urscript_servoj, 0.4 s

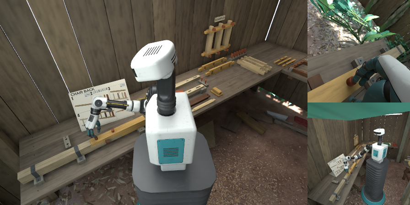R joints 10 38 105 70 -86 -47, 432 -302 121, 1 3 -100, 48 88 3, 28, tips 15 25 124, 24 67 125, 6 69 125, -10 40 66, -22 39 60. Torso joints 408. Base. Camera 23 465 1019, 2 -76 -65, -100 3 -6
servoj([0.1819, 0.6658, 1.8366, 1.2303, -1.5001, -0.8138])
rq_move(180)
set_thumb([0.015, 0.025, 0.124])
set_index([0.024, 0.067, 0.125])
set_middle([0.006, 0.069, 0.125])
set_ring([-0.010, 0.040, 0.066])
set_little([-0.022, 0.039, 0.060])
set_torso([0.408])
set_base([0.000, 0.000, 0.0000])

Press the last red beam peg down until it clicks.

servoj([0.1877, 0.6710, 1.8570, 1.2125, -1.5264, -0.7885])
rq_move(85)
set_thumb([0.015, 0.010, 0.124])
set_index([0.023, 0.096, 0.125])
set_middle([0.006, 0.085, 0.125])
set_ring([-0.010, 0.040, 0.065])
set_little([-0.021, 0.039, 0.060])
